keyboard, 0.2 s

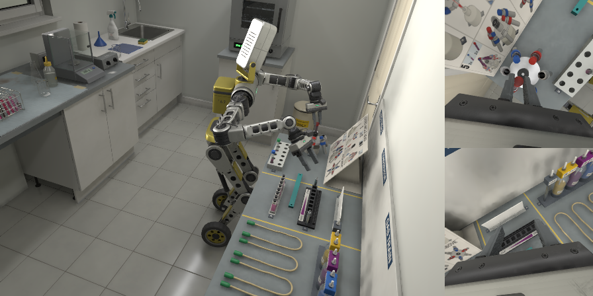R 437 836 1186, 54 71 -46, -65 0 -76, 64. L 604 913 1718, 21 94 -27, -98 21 -3, 19. Base. Camera 1886, 3 55 84, 100 -6 0

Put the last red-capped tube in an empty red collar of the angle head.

L> d4 f18 w9 x4
